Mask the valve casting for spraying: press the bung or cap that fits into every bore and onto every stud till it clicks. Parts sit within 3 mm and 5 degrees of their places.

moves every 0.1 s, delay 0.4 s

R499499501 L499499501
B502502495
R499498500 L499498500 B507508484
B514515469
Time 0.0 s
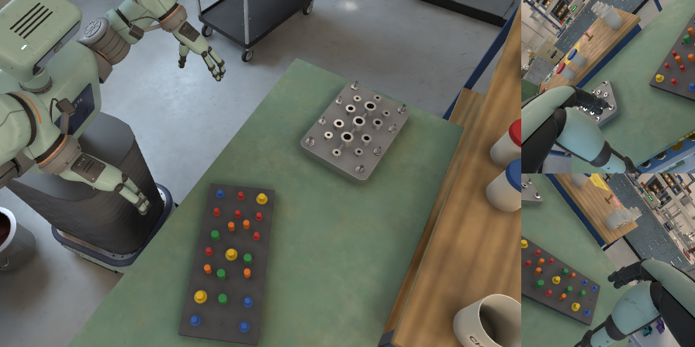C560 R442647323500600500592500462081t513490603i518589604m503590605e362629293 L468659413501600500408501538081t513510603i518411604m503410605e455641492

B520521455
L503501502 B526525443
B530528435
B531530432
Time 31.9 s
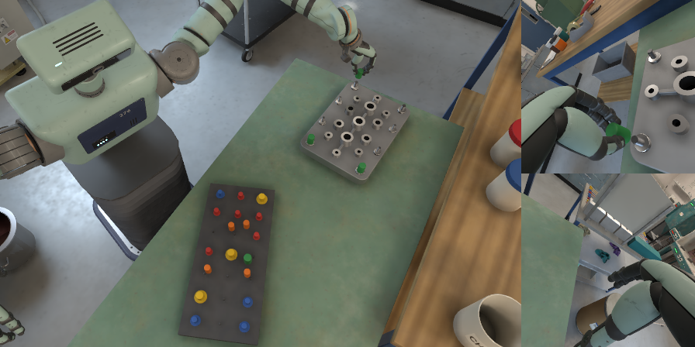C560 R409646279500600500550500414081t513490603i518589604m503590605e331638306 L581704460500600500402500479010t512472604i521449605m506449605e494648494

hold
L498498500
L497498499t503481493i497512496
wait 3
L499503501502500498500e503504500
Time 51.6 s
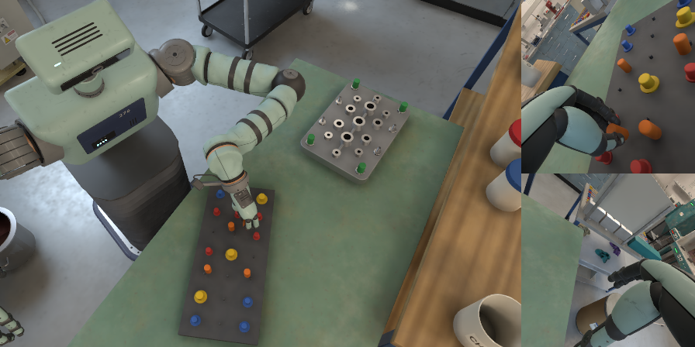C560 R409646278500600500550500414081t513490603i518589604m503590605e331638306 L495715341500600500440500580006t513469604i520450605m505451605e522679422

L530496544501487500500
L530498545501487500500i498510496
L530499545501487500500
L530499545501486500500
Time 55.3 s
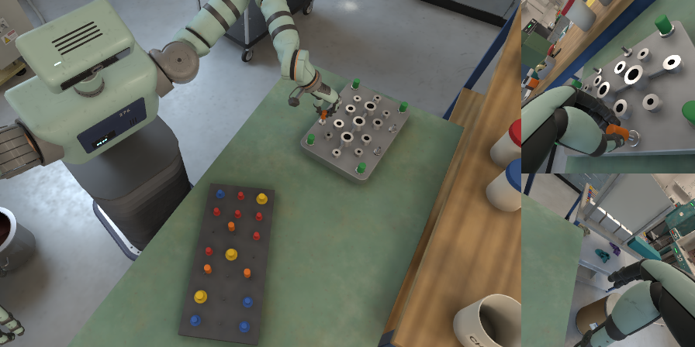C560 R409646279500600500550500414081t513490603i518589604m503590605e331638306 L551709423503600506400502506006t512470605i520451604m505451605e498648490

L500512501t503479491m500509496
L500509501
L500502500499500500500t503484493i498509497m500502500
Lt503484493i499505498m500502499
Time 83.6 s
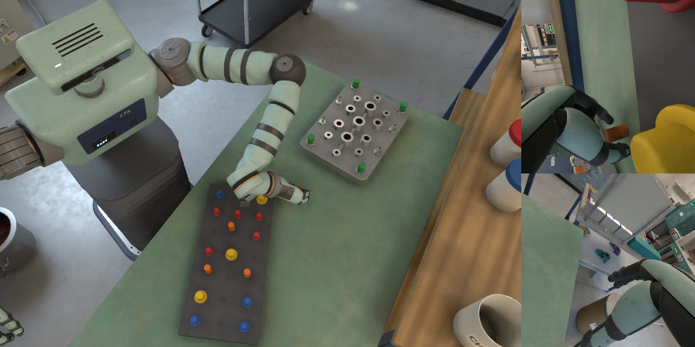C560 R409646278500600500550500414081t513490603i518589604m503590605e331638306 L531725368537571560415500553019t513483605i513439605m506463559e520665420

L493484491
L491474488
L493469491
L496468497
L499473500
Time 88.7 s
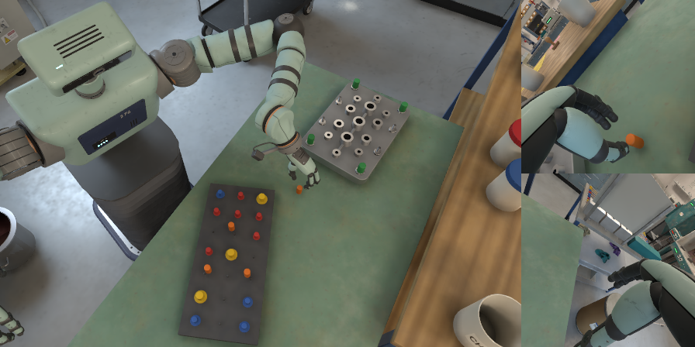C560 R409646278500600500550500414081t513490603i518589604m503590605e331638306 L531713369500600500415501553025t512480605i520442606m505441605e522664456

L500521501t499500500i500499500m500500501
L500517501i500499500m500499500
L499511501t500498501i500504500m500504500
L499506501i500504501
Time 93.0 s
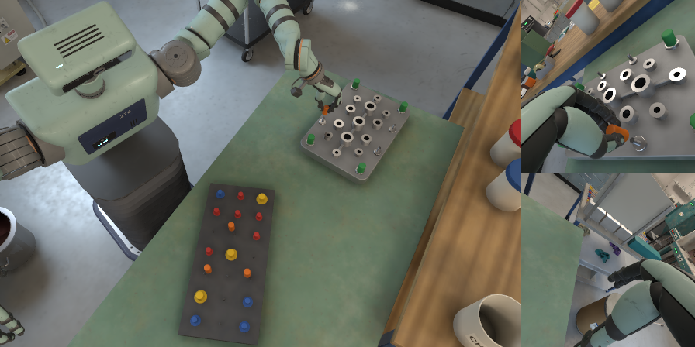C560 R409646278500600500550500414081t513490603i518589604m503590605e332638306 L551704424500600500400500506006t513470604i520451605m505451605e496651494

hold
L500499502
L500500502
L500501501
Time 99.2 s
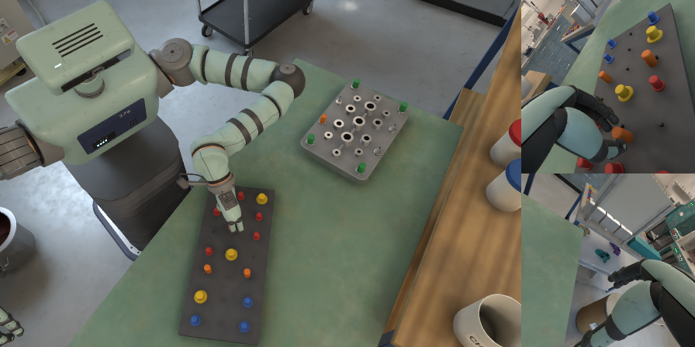C560 R409646278500600500550500414081t513490603i518589604m503590605e331638306 L486717340500600500447500584018t512476604i520445605m505446606e521672418

Lt501490496i499504498m500504497
Lt502482493i498507497m499507496
Lt502480492i498508496m499509495
L500497501t502485495i499507497m500507497
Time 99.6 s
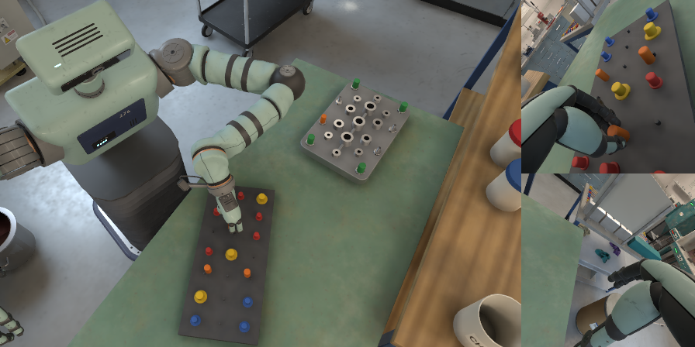C560 R408646278500600500550500414081t513490603i518589604m503590605e331638306 L486718340500600500447500585009t512473605i520450606m505451606e521673418

L500489502m500507497
L502480503
L510471507500497500500
L522465513500493500500
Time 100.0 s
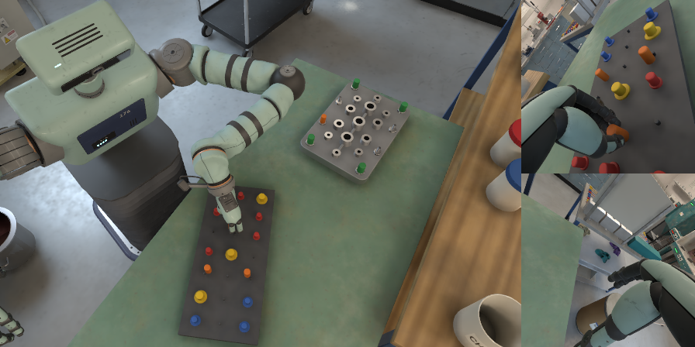C560 R409646278500600500550500414081t513490603i518589604m503590605e331638306 L486718340500600500447500585007t512470604i520451605m505452605e521673418

L534473519500490500500
L543486524500489500500t502484494i498508497m500508496
L547494527500489500500t502482493i498509496m500509495
L548497528500489500500t502480492i497511496m499510495
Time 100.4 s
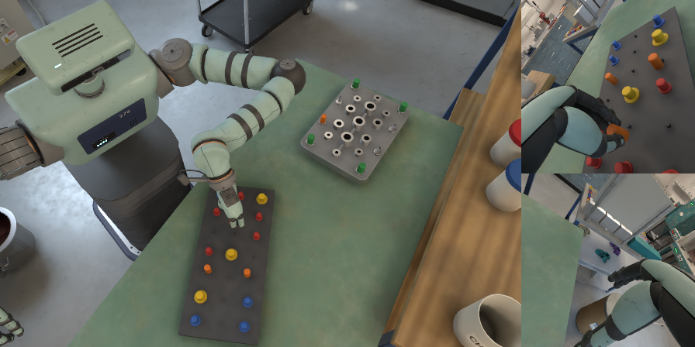C560 R408646278500600500550500414081t513490603i518589604m503590605e331638306 L488711341500600500445500583007t513470604i520451605m505452605e521668420

L548499527500489500500
L548499527500489499500t503480492i498510496m499510495
L547498527501490499500
L547498527501489500500
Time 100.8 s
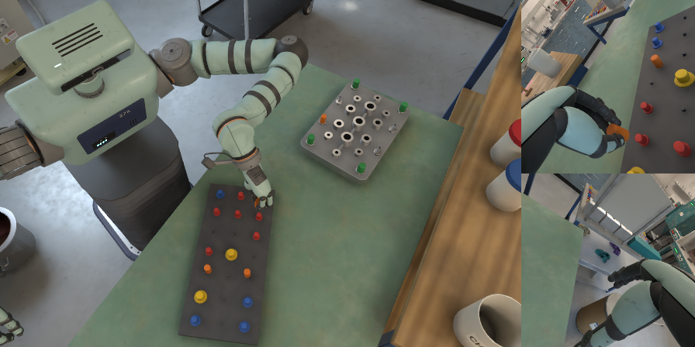C560 R409646278500600500550500414081t513490603i518589604m503590605e331638306 L505704351500600500432500574006t513470604i520451605m506452605e523664436

L547499527500489500500
L547499527500489499500
L547498526500489499500
L547498526500489499500
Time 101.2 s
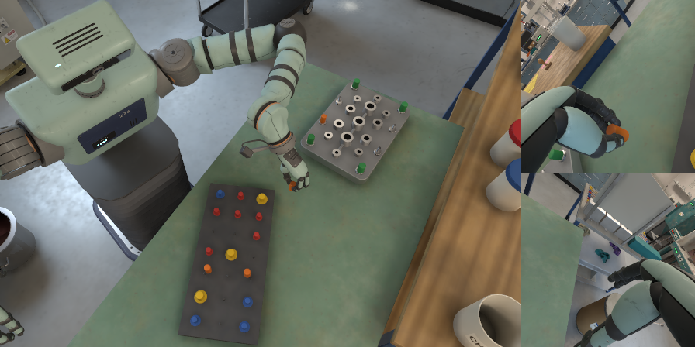C560 R409646278500600500550500414081t513490603i518589604m503590605e331638306 L527704362500600500421500562006t512470604i520451605m505452605e522663451

L547499527500489499500
L546499527500489499500
L547498527500489499500
L547498526500489499500
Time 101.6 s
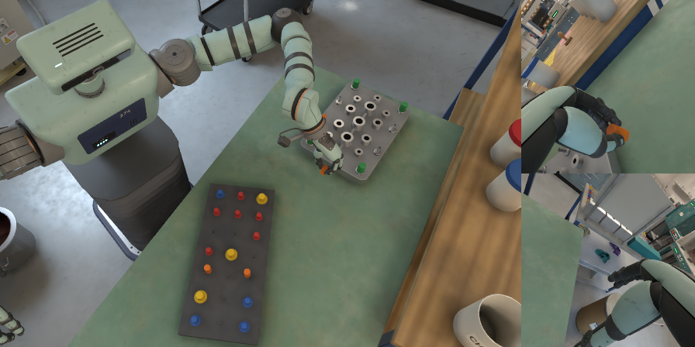C560 R409646278500600500550500414081t513490603i518589604m503590605e331638306 L548704374499600500412500548006t512470604i521451605m505452605e521663461

L543499524500490499500
L538500521500491499500
L528500516500494499500
L517501510500497499500
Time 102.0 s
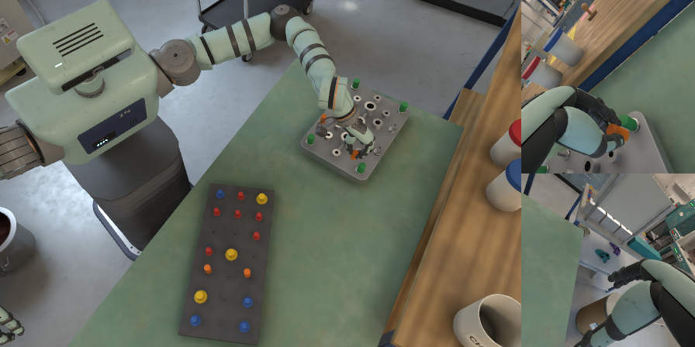C560 R409646278500600500550500414081t513490603i518589604m503590605e331638306 L570703386500600500405500532006t512470604i521451605m505452605e520664464

L507500504
L501498501t502487496i498507498m500507497
hold
Lt502487495i498508497
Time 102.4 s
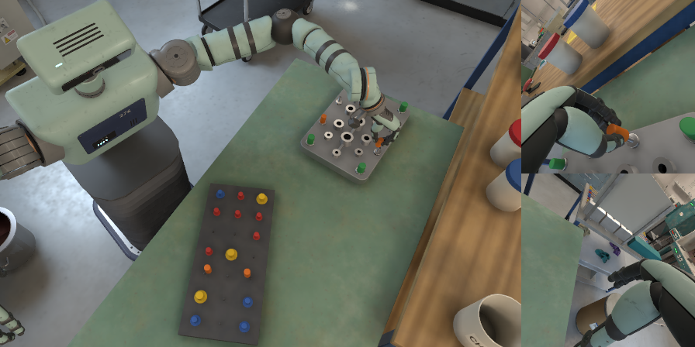C560 R409646278500600500550500414081t513490603i518589604m503590605e331638306 L587704396500600500402500520006t512470604i521451605m505452605e521666462

Lt502486495
hold
L498498500
L497498499
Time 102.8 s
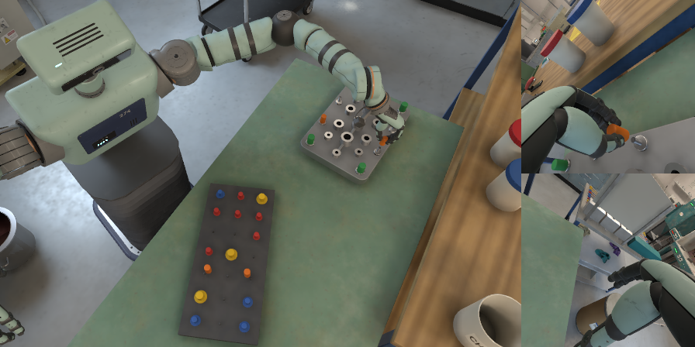C560 R409646279500600500550500414081t513490603i518589604m503590605e331638306 L589704397500600500402500519006t512470604i521451605m505452605e521666462

L498498500
hold
hold
hold
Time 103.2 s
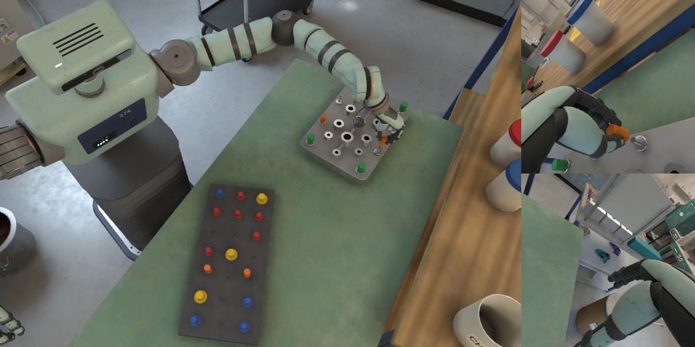C560 R409646278500600500550500414081t513490603i518589604m503590605e331638306 L589704397500600500402500519006t512471604i521451605m505452605e521666462

L499505501501500499500
L499511501502500498500
L498508501502500498500e501500498
hold
hold
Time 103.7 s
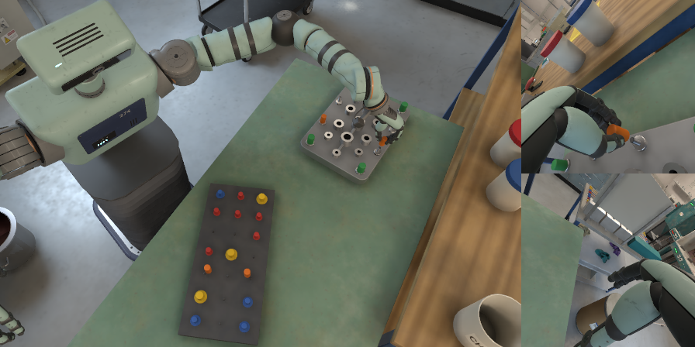C560 R409646278500600500550500414081t513490603i518589604m503590605e331638306 L588704396500600500402500519006t512471604i521451605m505452605e521666462

L499498500
hold
hold
L500499501
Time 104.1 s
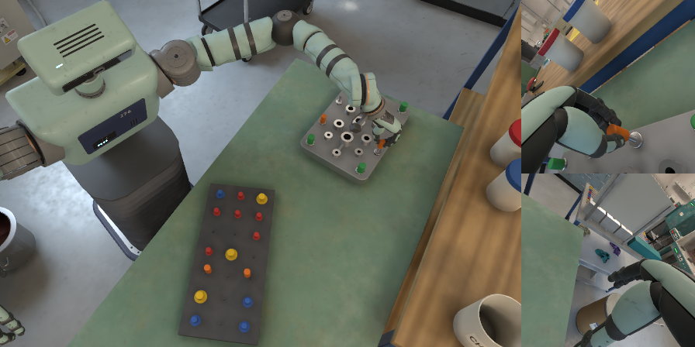C560 R409646278500600500550500414081t513490603i518589604m503590605e331638306 L588708397503600502402502519006t512471604i521451605m505452605e521666462

L500500501
L499501501
L499503501
L499504501
L499507501
L499509500
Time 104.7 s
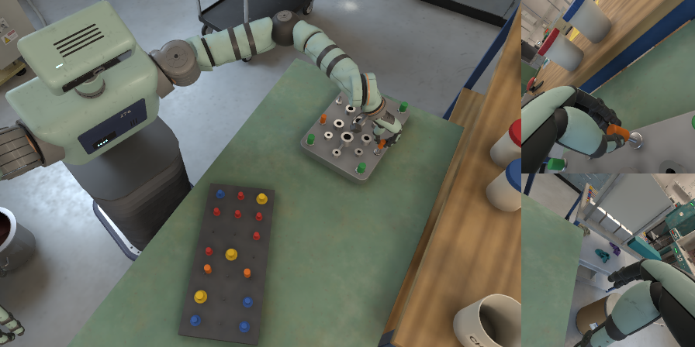C560 R409646278500600500550500414081t513490603i518589604m503590605e331638306 L589708397503600502402502519006t512471604i521451605m505452605e521666462

L499509500
L499509501
L499508501
L499509501t503485495
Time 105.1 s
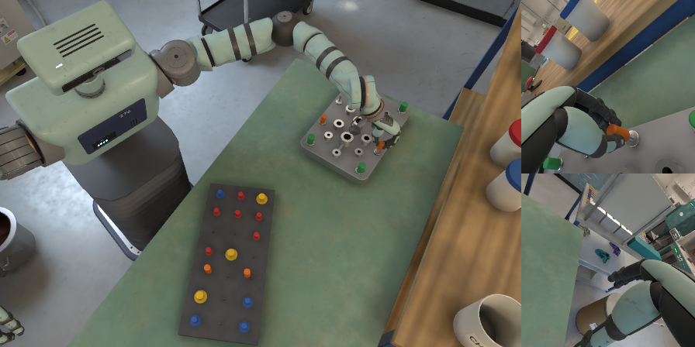C560 R409646278500600500550500414081t513490603i518589604m503590605e331638306 L589711397503600502402502519006t512471604i521451605m505452605e521667462

Lt504483493i497510496m499508496
Lt504481493i497511496m499509496
Lt503480492m500509496
L500505501
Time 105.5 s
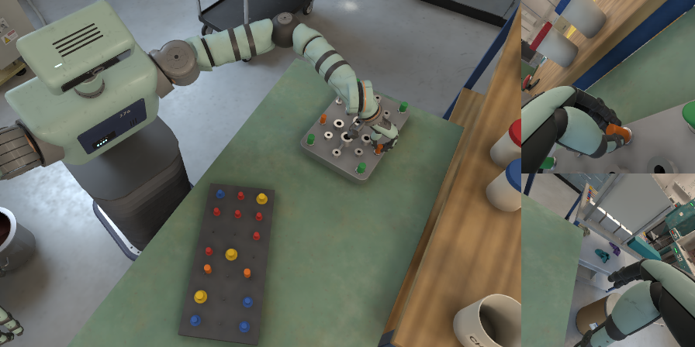C560 R408646279500600500550500414081t513490603i518589604m503590605e331638306 L588714397503600502402503519006t512471604i521451605m505452605e521668462

Lt502485495i498509497m500507497
L500502500t500495499i499503499m499502499
L500500500t499500500i500500499m499500500
L500498501t500501500i500499500m499498500
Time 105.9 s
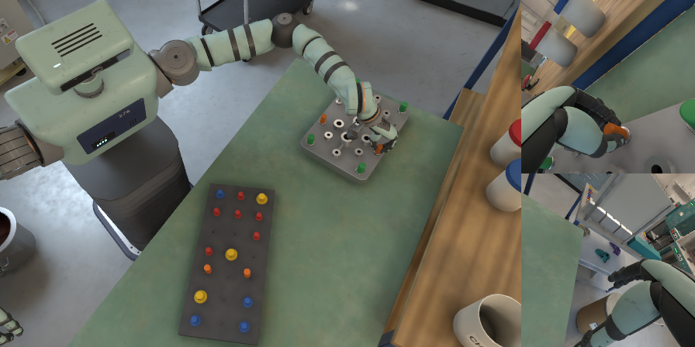C560 R408646278500600500550500414081t513490603i518589604m503590605e332638306 L588715397503600502402503519006t513470604i520451605m505453605e521668462

L499495501t500501499i500498500m500497500
L499488501t500501499i500497500m500497500
L497481499t500503499i500496500m500496500
L486479489500503500500i500497500
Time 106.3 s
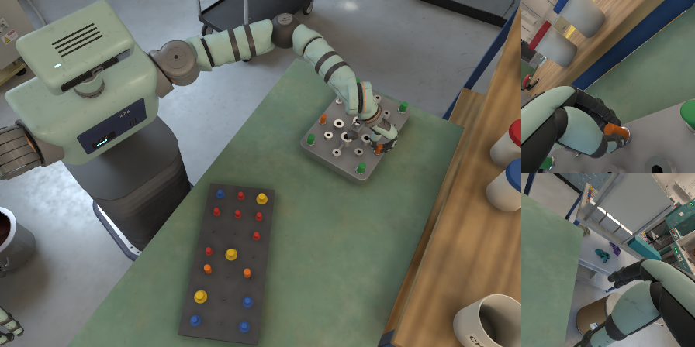C560 R408646278500600500550500414081t513490603i518589604m503590605e332638306 L588715397503600502402502519007t513472605i520451605m504453604e521668462

L473481477500506500500t500502500m500497500
L465487469500508500500m501497500
L462495465500509501500m501498501
L461499464500510501500i500499501
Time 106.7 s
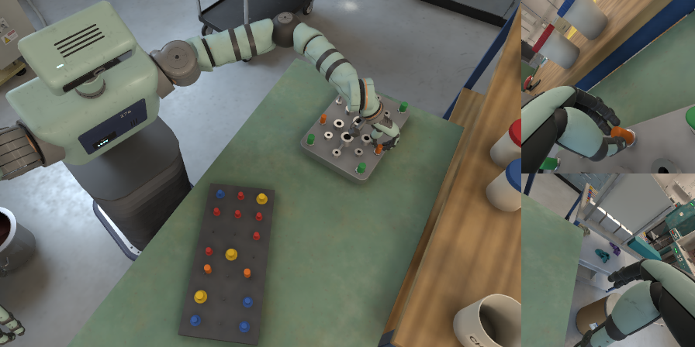C560 R409646279500600500550500414081t513490603i518589604m503590605e331638306 L588711396503600502402502519013t513474604i520448605m504449605e521667462

L461499465499510501500
L460499465499510501500i500499500e504501480
L460499465500510501500e504501476
L461499465500510501500m500499500e504504474
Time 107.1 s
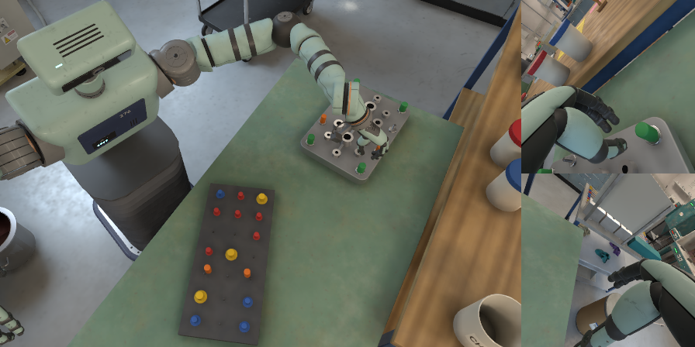C560 R409646278500600500550500414081t513490603i518589604m503590605e331638306 L577706386503600502404502528018t513476604i520446605m505446605e521666459

L461499465500510501500e503504473
L461500465500510501500e502504471
L461499465499510501500e501505470
L460500465499510501500e499504467
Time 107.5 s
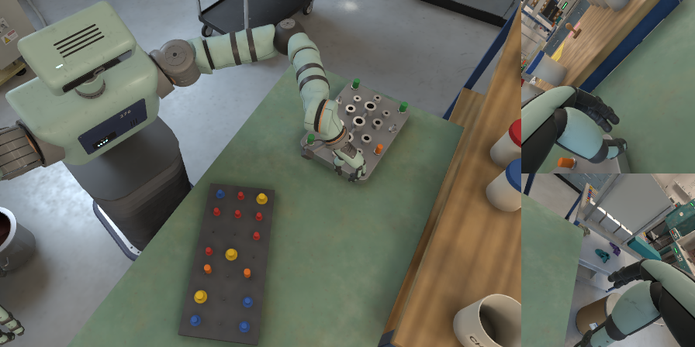C560 R409646279500600500550500414081t513490603i518589604m503590605e331638306 L560706370503600501409502542018t513476604i520445605m505445606e523666452

L461500465500510500500
L461500466500510500500
L461500466499510501500
L461499465499510501500
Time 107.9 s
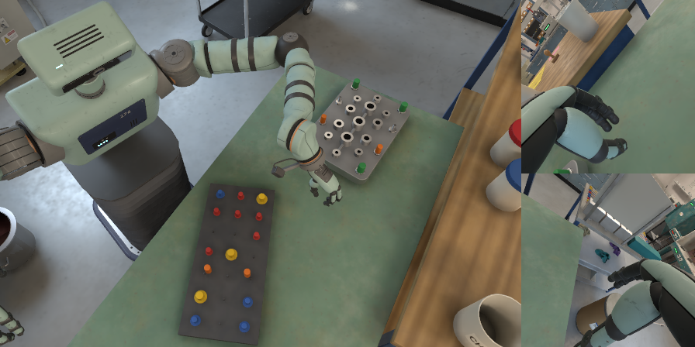C560 R409646278500600500550500414081t513490603i518589604m503590605e331638306 L540707351502600501418501557019t513476604i520445605m505444606e524668440

L461499465499510501500
L461499466499510500500
L462499467499510500500
L465501469499509501500
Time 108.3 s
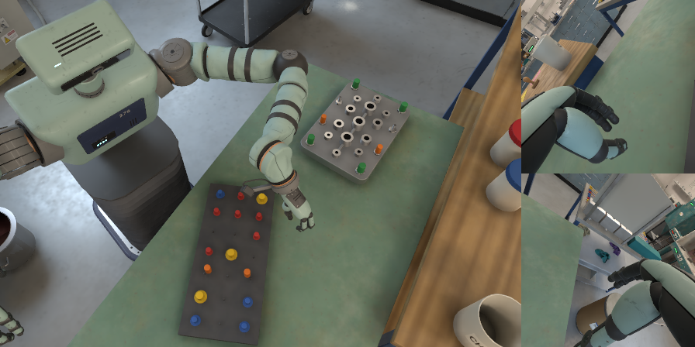C560 R409646278500600500550500414081t513490603i518589604m503590605e331638306 L525707337502600501427500568019t513476604i520445605m505444606e522669425

L469504473499508501500
L478506481499506500500
L488506490
L495504497499501500500
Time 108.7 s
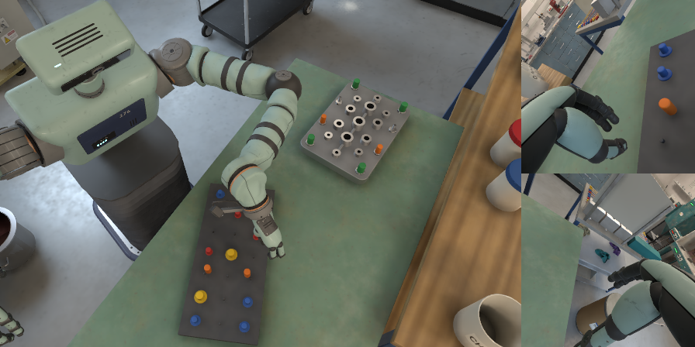C560 R408646278500600500550500414081t513490603i518589604m503590605e331638306 L506708319501600501439500579019t513476604i520445605m505444606e517670409

hold
hold
hold
hold
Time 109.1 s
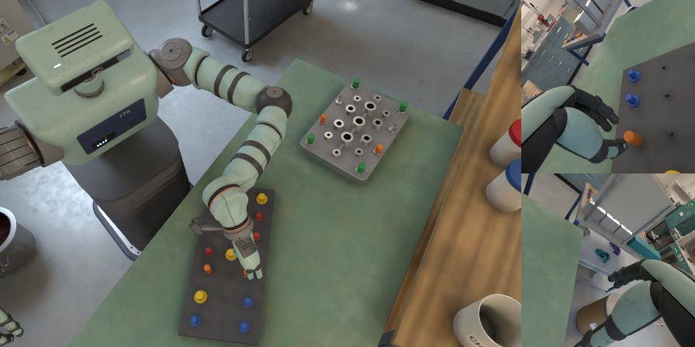C560 R408646278500600500550500414081t513490603i518589604m503590605e331638306 L496711310501600500446500584019t513476604i520445605m505444606e512673399

hold
L500498502
L501498503
hold
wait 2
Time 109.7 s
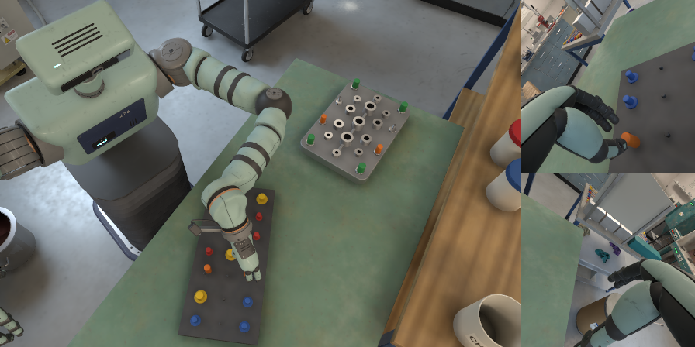C560 R408646278500600500550500414081t513490603i518589604m503590605e331638306 L496711309500600500447500585019t513476604i520445605m505444606e511673399

L500505502
L500511502
L500513501
L500512501t500499500i500502500m500503499
